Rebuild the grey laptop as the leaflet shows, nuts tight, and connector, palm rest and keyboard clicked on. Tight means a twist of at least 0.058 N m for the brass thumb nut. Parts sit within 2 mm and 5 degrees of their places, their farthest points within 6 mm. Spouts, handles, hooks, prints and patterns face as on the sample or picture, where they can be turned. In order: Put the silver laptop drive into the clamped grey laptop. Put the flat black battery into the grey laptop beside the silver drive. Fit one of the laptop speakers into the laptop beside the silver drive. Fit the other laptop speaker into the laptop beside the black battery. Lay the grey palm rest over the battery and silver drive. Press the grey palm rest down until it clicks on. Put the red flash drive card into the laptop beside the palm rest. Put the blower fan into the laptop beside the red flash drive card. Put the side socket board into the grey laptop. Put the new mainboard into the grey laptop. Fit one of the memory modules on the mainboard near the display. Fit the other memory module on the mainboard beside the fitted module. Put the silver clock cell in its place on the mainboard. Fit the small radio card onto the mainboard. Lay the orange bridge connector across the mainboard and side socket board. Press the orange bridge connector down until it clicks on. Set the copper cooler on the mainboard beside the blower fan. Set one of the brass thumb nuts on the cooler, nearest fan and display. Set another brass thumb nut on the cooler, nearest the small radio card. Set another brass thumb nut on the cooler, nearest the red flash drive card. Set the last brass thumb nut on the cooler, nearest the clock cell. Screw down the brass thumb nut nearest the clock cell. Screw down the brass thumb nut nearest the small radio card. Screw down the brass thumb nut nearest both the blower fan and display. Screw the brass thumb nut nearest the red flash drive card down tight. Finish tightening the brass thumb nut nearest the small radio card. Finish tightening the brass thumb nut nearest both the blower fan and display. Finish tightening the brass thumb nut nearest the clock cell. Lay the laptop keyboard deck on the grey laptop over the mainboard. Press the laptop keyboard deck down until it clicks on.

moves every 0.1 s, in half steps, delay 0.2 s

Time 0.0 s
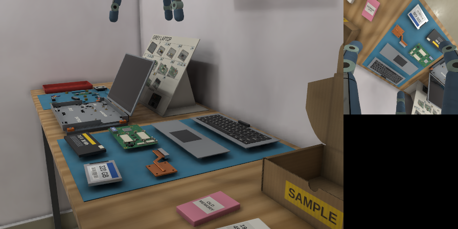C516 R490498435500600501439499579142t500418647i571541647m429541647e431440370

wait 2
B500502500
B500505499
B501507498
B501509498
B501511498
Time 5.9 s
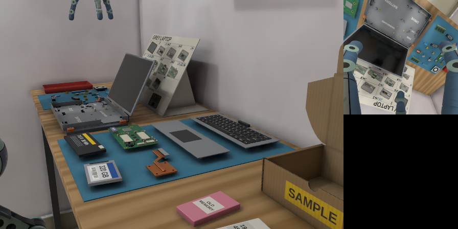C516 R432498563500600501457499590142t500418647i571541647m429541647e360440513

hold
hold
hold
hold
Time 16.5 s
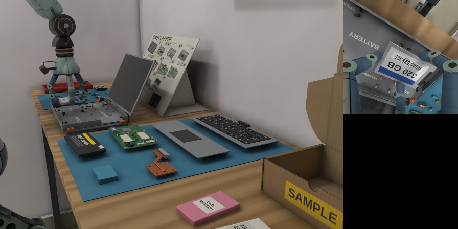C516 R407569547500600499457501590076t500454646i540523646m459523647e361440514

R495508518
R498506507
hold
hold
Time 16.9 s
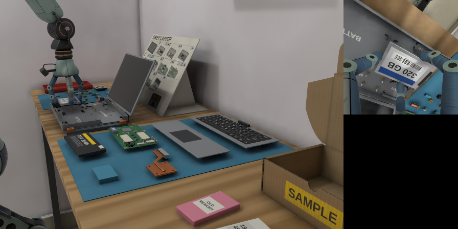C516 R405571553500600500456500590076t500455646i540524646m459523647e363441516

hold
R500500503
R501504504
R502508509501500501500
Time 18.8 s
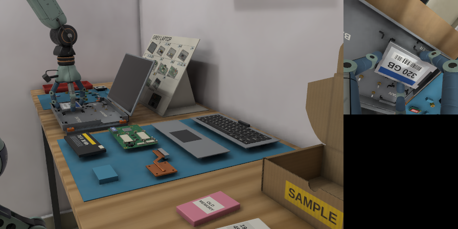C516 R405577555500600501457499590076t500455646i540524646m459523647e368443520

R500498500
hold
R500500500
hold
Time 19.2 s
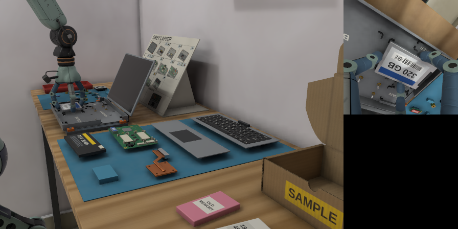C516 R405577555500600501457499590076t500455646i540524646m459523646e368443520

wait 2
Rt500506499i487495498m513496498
Rt500502500i495498500m505498500
Rt500499500i501500500m499500500
Rt500497500i502501500m498501500
Rt500495500i504502500m496502500
Rt500493500i505503500m495503500
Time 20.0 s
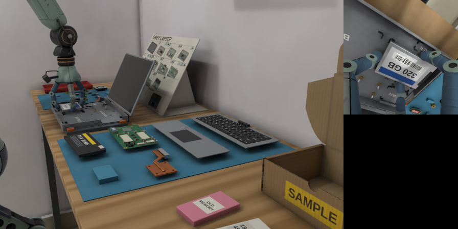C516 R405577555500600501457499590080t500453647i542525647m457524647e368443520

Rt500496500i503501500m498502500
hold
Rm501500500
R500496500
R500488500
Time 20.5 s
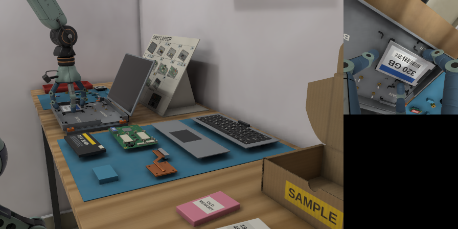C516 R405577555500600501457499590089t500448647i545527647m454526647e368443520

R500482500
R500480500
R500488500
R500496500
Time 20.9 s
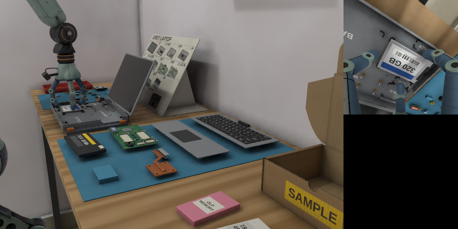C516 R405574555500600501457499590089t500448647i545527647m455526647e365442518

hold
hold
R505498490500504500500
R511494476500512500500t500494500i505503500m495503500
R519490458500520500500t500490500i508505500m492505500
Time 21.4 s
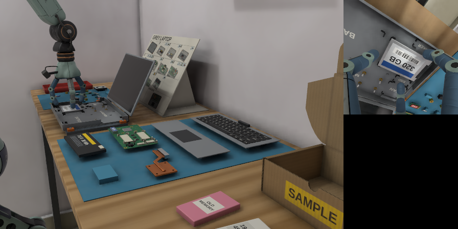C516 R405573554500600501457499591089t500448647i545527647m455526647e365442518

R525486442500528500500
R533484424500538500500
R538484414499542501500
R541486408497544500500i501500500
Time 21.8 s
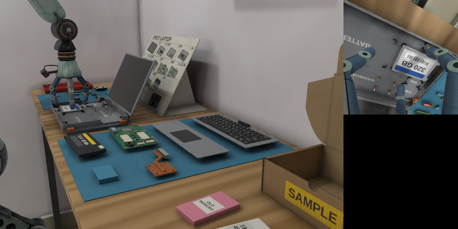C516 R410570544500600502474498597106t500439647i552531647m448531647e362440514

R544488406497546500500
R542494407497546500500
R542498407497546500500
R544500408497546500500
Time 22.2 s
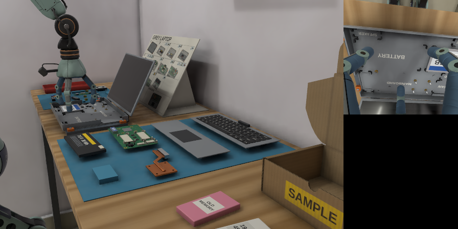C516 R419568523499600502508499600108t500438647i553531647m447531647e362440512

R544500406497546500500
R544500406497546500500
R542502407497544500500
R544504406497546500500
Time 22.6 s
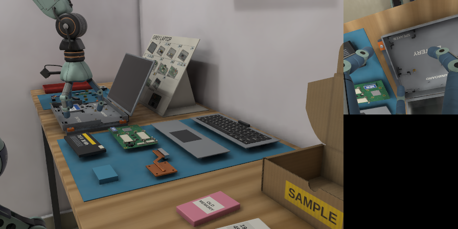C516 R429567503499600501542499591108t500438647i554531647m447531647e370442509

R544506406497546500500
R544508408497544500500
R541508411497544500500
R534510425497538500500
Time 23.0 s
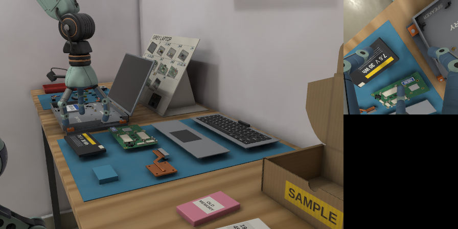C516 R438568482499600501570500571108t500438647i554531647m447531647e380446503

R527510443499528499500
R519510461499518499500
R511508479499510499500
R505504493
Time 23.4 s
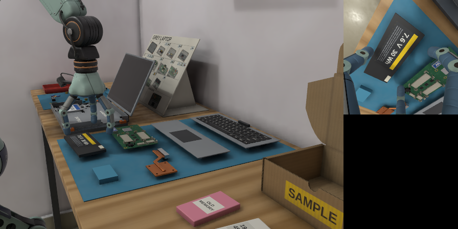C516 R445570467500600501586500551108t500438647i554531647m447531647e387450497

hold
hold
R494504503
R488510505
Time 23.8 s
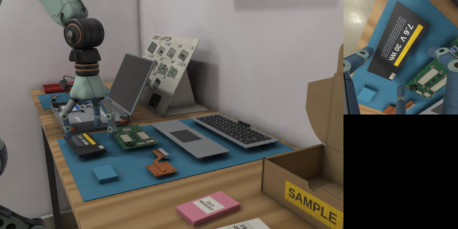C516 R446571465500600500587500549108t500438647i554531647m447531647e388450496

R484518509
R483524511
R488524508
R493522504
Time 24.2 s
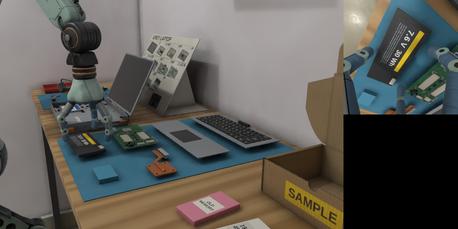C516 R442575467500600500587500549108t500438647i554531647m447531647e388450497

R497518500
R499512501
hold
hold
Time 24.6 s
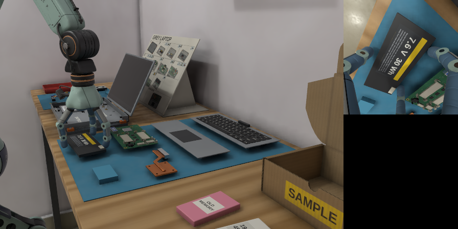C516 R441579467500600500587500549108t500438647i554531647m447531647e390451496

hold
Rt500506500i496498500m504498500
hold
Ri496498500m504497500
Ri496498500m504497500
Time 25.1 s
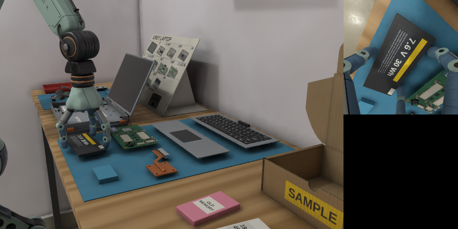C516 R441579468500600500587500549101t500442647i551530647m449530647e390451496

Rt500501500i496498500m504497500
Rt500497500i496498500m504497500
Ri496497500m504497500
Ri496497500m504497500
Ri496497500m499500500
Ri496497500
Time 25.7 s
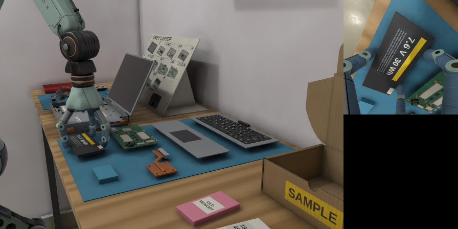C516 R441579468500600500587500549093t500441647i545526647m455526647e390451496

Ri496497500m498501500
Rt500506500m504498500
Rt500513500i489494499m513493499
Rt500519499i481489496m521488497
Rt500520499i479486495m520487496
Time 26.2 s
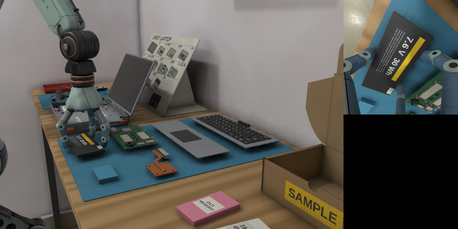C516 R441579468500600500587500549087t500443647i541525647m457525647e390451496

Rt500524497i481484494m518486495
Rt500525497i486483495m512486496
Rt500524497i488483495m510487497
Ri488482495m509486497
R500498500i489481495m509485497
R500496500
R500490503i490480495m508485497
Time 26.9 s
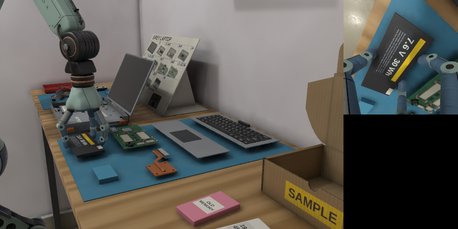C516 R441579468500600500587500549076t500444647i533524646m467523646e390451496

R497482511
R490476528
R484470547499502501500i490480495m506485497
R477468567
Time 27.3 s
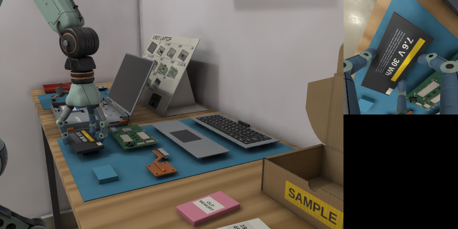C516 R441575470500600500587500549076t500443646i533523646m467523646e387449498

R472472582500504500500
R469476593i491480495m505485497
R469482599501504501500
R467492600
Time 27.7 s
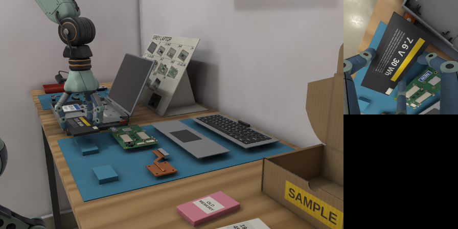C516 R435569488500600499588500547076t500442646i533522646m466522646e376444506

R466502602503504500500i492480496m504485498
R469508602
R469514596501504501500
R474518587i492481495m503484497
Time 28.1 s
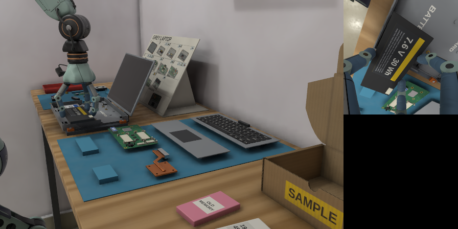C516 R428569510500600500590500544076t500442646i533522646m466522646e369442511

R479518568503502500500
R484516547
R492512524
R498508510500502500500
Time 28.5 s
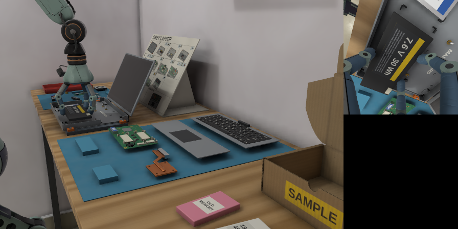C516 R423573525500600500591500542076t500441646i533522646m465521646e369442514

hold
hold
hold
R501500501500498500500
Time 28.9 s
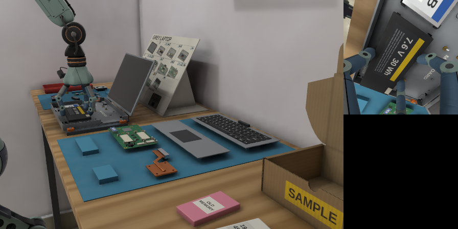C516 R423574527500600500591500542076t500441646i533522646m465521646e370443514

R504504504
R504506504499498501500
R504506504
R503508503499498501500
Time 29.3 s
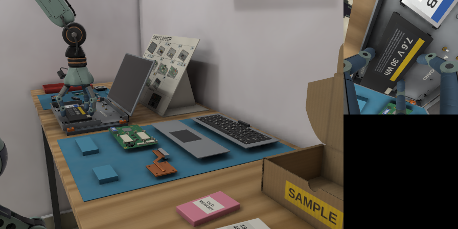C516 R423575527500600500590500543076t500441646i533522646m465521646e371443515

R501510501
R500510500
R500508500
R500506500
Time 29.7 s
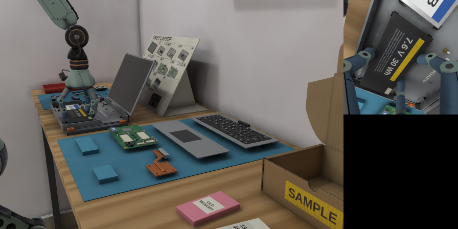C516 R424577528499600499590501544076t500441646i533522646m465521646e373444516

R500506500
R500506500
R500498500
hold
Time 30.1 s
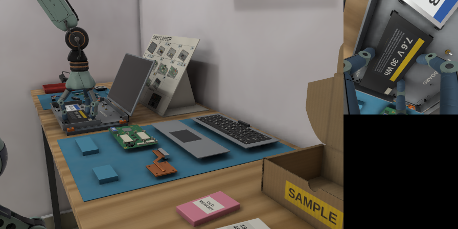C516 R424578528500600499590501544076t500441646i533521645m465520646e374444516

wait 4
R499500501t501518499i494488498m503491499
R497500500t500505500i499496500m501497500
Rt500499500i501501501m499500501
R496500498t500497500i503501501m497501501
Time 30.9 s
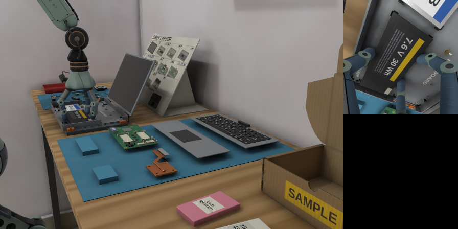C516 R423578528499600499590501544077t500441646i533522646m465521646e374444516

Rt500495500i506502501m494503501
Rt500492500i519507500m482508500
R499496499t500497500i523508499m480509499
R500490500t500504500i523508498m481509498
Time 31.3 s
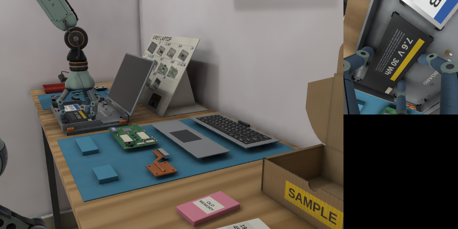C516 R423577528499600499590501544090t500435646i538526647m459525647e374444516

R503482500t500507501i508503500m483508498
R504480499i499499501m485507498
R501488499t500502500i495498501m496503499
Ri496498500m506498501
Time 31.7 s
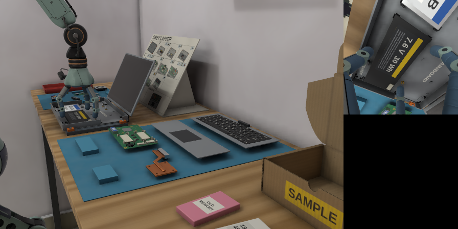C516 R423574527499600499590501544113t500439647i556532646m441533646e371443515

Rm508496501
hold
R499500501
R495498507m502499500
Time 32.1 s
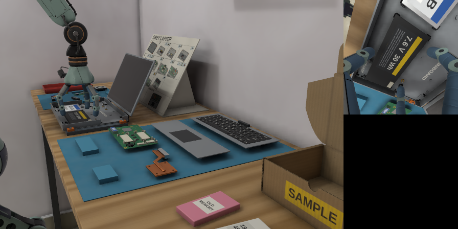C516 R423574527499600499590501544105t500440646i552530646m446531646e370443515

R492494515t500503500i494497500m506497500
R485490528t500510500i489494500m511494500
R476488539499502499500t500511500i489494500m511493500
R470486550t500508500i489494498m511494498
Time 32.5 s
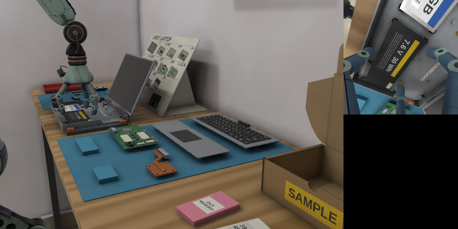C516 R421573531499600499590501543095t500444646i547527646m452528646e369442515

R466484555t500505500i489494493m511494493
R465482559503502500500t500504500i490494490m511494490
R465484559t500511493i489494489m511493489
R465486557t500512491i490494493m510494493
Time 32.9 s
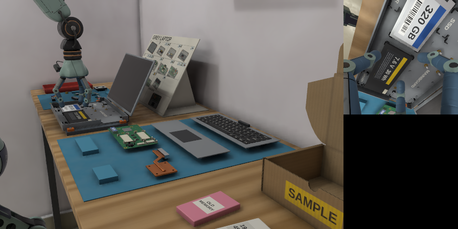C516 R414569543500600499591500542066t500453646i533519640m467519640e363441515

R465490559t500512488i491495496m509495496
R465496559500502500500t500511492i498499499m502499499
R463498561i497498499m503498499
R463500561501502501500t500506499m502499500
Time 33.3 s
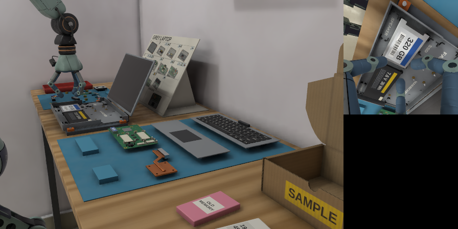C516 R406567556500600499591500541040t500469634i523513633m477513633e362441516

R463500561t500504500
R466500561t500494503i497498499m503499499
R466500561503502500500t500497500i493496496m507496496
R465502559t500503499i500500501m499500500
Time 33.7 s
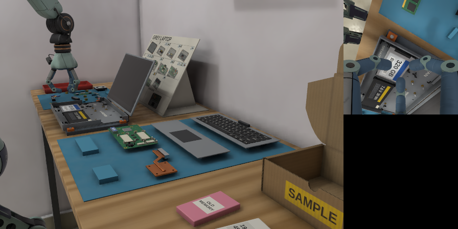C516 R398567570500600499591500540034t500473634i521512632m479512633e363441520

R463502561i502501501m498501501
R465508559500502500500
R465512559
R466516558
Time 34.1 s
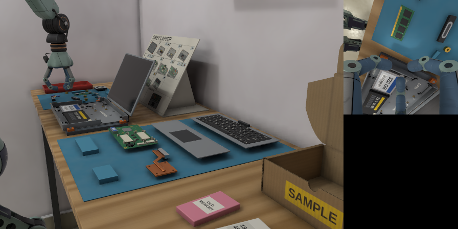C516 R390568583500600499592500539031t500475633i520511632m480512632e364443527

R465518559501502501500
R466520558
R466522555
R471522548
